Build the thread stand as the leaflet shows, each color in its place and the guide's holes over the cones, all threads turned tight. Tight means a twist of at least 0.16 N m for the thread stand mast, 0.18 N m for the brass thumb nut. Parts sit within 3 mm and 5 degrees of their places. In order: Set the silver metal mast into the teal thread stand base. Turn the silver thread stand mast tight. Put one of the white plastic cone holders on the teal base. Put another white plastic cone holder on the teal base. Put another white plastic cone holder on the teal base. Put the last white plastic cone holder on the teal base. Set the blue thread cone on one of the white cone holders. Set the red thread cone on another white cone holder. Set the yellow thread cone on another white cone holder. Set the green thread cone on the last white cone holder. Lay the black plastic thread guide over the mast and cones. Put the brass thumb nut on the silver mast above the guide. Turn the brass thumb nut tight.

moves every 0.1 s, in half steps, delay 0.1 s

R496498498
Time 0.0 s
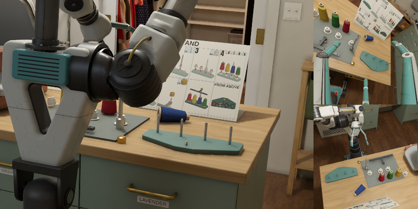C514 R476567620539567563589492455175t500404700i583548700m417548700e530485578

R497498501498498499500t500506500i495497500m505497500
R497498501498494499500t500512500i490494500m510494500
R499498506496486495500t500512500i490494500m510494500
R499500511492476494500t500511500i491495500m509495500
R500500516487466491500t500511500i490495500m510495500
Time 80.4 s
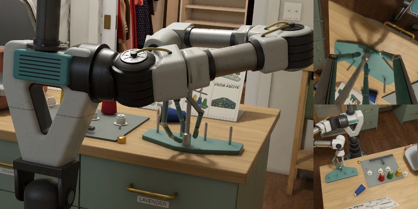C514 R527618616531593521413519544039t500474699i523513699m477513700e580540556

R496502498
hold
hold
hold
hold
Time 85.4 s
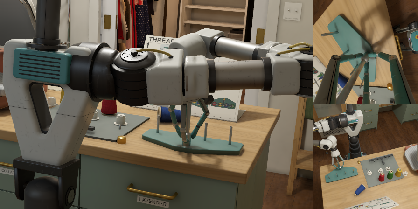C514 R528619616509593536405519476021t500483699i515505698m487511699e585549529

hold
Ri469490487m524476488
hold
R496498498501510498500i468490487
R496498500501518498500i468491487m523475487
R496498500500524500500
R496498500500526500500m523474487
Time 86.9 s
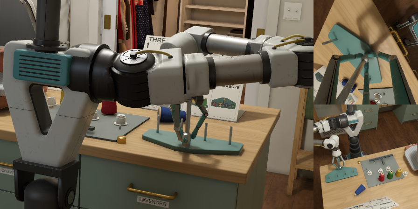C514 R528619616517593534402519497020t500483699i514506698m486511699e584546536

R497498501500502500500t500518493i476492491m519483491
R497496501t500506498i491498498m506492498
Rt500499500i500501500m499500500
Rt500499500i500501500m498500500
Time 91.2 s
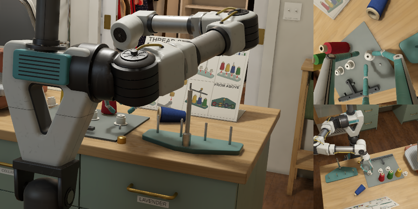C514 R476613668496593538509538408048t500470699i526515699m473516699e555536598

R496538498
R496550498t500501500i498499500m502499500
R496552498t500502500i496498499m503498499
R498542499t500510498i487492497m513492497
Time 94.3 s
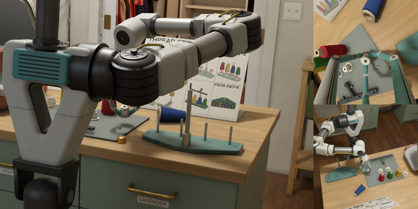C514 R480614667498593538505538408025t500483699i516508698m481511699e558536595

R641470466495534502500
R643476461495536502500
R642480456496536500500
R639480447496536500500i492497498m510492497
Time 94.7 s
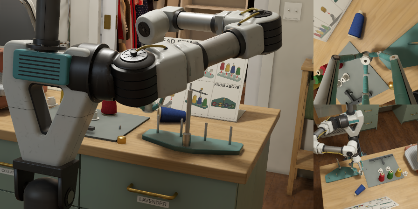C514 R502608662503594535489535407025t500483699i516508698m481511699e568535581

R637480439496536500500e555514389
R634480431496536500500e551516384
R629480424495536502500t500505499i494497499m510493497e543514382
R623480414495536502500t500504499i496498499m508494497
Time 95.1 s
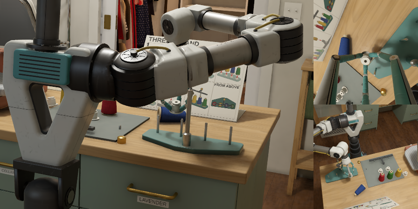C514 R524605653509594532471533410025t500483699i516508699m481510700e577537564

R617480408495536502500
R615480403494536499500
R612480401494536499500
R605488406494534499500
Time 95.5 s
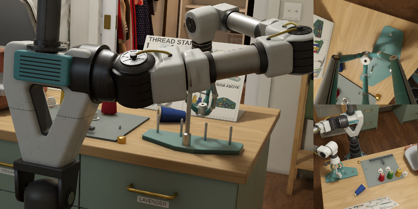C514 R544603639513595528454531417025t500483699i516508699m481510699e582541545

R594498414495530502500
R567512438496522500500
R539522462e502518449
R514520482498506499500e501506473
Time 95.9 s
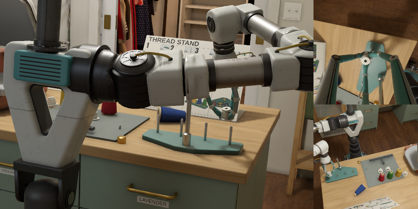C514 R559602625517596523440529425025t500483699i516508699m481510699e584547530

Re500504487
R497504496
hold
hold
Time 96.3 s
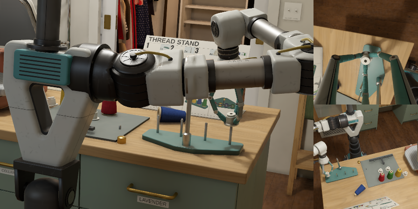C514 R561605623517596522439528426025t500483699i516508699m481510699e584547527

hold
hold
R497498501497500501500
R499498502496500503500
R499498502495500504500
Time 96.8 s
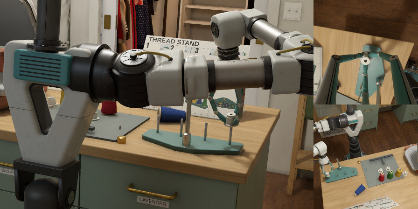C514 R561605623517596522439528426025t500483699i516508699m481510699e584547527

R500498500495500504500t500506499i497498499
R500498500495500504500
R498498499495500504500
R498498499495500504500
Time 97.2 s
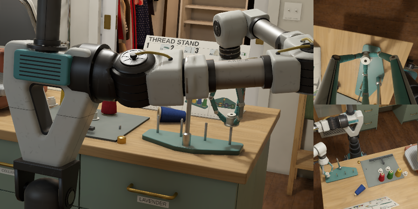C514 R562605623515597519438525425025t500483699i517508699m481510699e584547528

R500498500495500504500
R500498500494500503500
R497498501494500503500
R497498501494500503500
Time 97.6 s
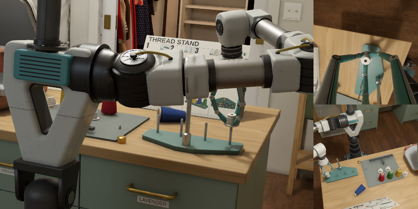C514 R562606623513598517437521425025t500483699i517508699m481510699e584547529

R499498502495500504500
R500498500495500504500
R500498500495500504500
R498498499495500504500
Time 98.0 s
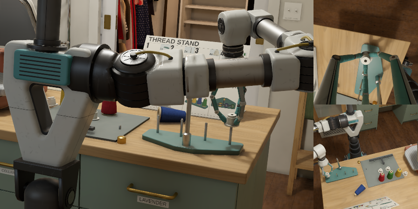C514 R562606623511598514437517424025t500483699i517508699m481510699e584546531

R497498501495500504500
R497498501495500504500
R499498502495500504500
R499498502495500504500
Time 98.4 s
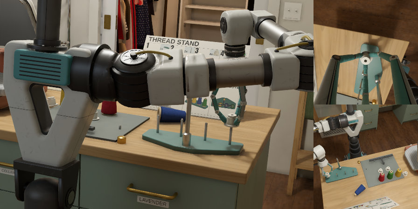C514 R562606623508599511437514424025t500483699i517508699m481510699e584546532

R500498500494500503500
hold
R500500500495500504500
R500502500495500504500
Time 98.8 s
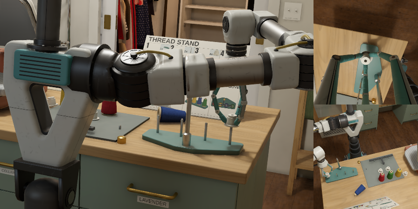C514 R562606624506599508436510423025t500483699i517508699m481510699e584546534

R498510499
R498518499
R496528500
R496536498
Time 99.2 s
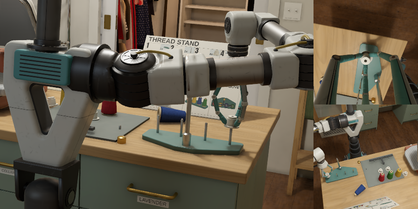C514 R562608624504600506436507423025t500483699i517508699m481510699e584546535

R496548498
R496558498
R498558499
R498550499
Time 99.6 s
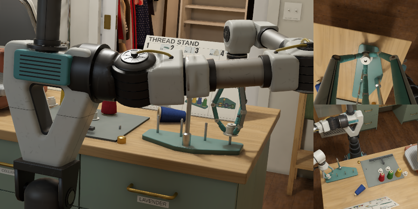C514 R562615624504600506436507423025t500483699i517508699m481510699e585548534

R496532498
R496516498
hold
hold
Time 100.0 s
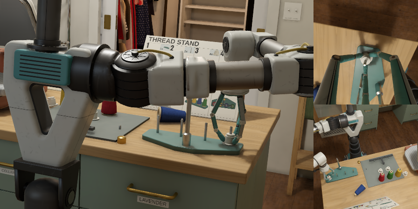C514 R562621624504600506436507423025t500483699i517508699m481510699e585550534

hold
Rt500504498i498499499m505495498
R498496499t500501500i499500500m502498500
Rt500499500i501500500m499500500
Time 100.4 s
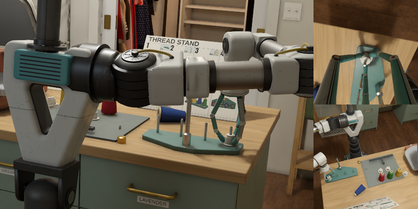C514 R562622624504600506436507423026t500483699i517508699m481510699e585550534

Rt500499500i501501500m499501500
Rt500498500i502501500m499501500
Rt500498500i502501500m498501500
R496496498t500496500i503502500m497501500
Rt500496500m498501500
Rt500497500m501500499
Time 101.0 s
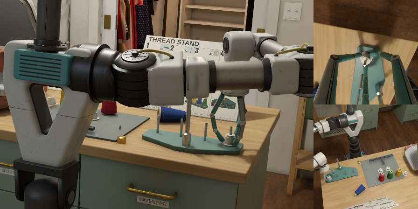C514 R562622624504600506436507423035t500478699i520511699m477512700e585550534

Rt500498500i501501500
R498490499t500494500i505504500m497503500
R498480499t500494500m495503500
R496454500e497486501
R492424502e496474503
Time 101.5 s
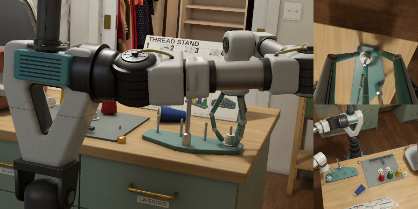C514 R562621624504600506436507423045t500471699i525514699m475514699e585550534

R473406517503494499500t500499500
R443410538505486498500
R414432559506478497500
R391460576509472496500
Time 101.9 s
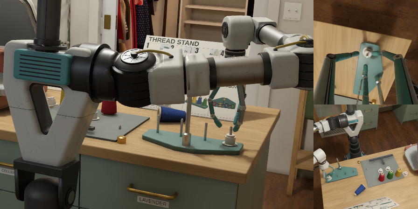C514 R560609626504600508438508422048t500469699i526515699m473515699e584545537

R381480584511468497500
R376492588511468497500e475472598
R374496587512466499500e470474598
R372498586513468498500
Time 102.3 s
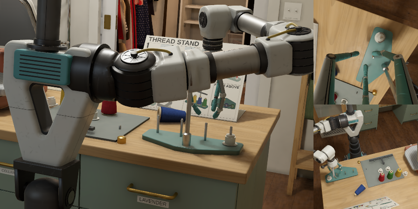C514 R543604639505599513451513414048t500469699i526515699m473515699e581540552

R370498582513466498500
R368498577513466498500
R366500573513466498500
R364498568513466498500e448488593
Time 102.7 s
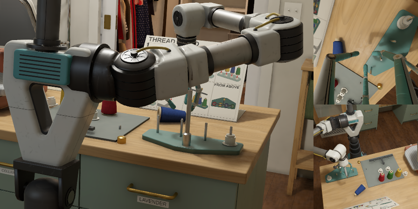C514 R524604652503598519467519407048t500469699i526515699m473515699e575536568

R358498562513466498500e442486591
R356498557513466498500e440486586
R355498551513466500500e435488583
R353498546513468500500
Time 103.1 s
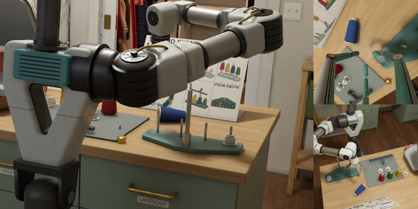C514 R502604664501597525485525404048t500469699i526515699m473515699e566533584

R351498541513468498500
R350498538513466498500
R351498536513466498500
R350500535513466498500
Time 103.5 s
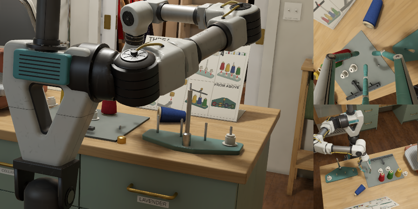C514 R480604671497595531502531405048t500469699i526515699m473515699e554531597

R360512532512470499500
R377530527510474498500
R407544521507480499500e446522541
R444550511e470524527
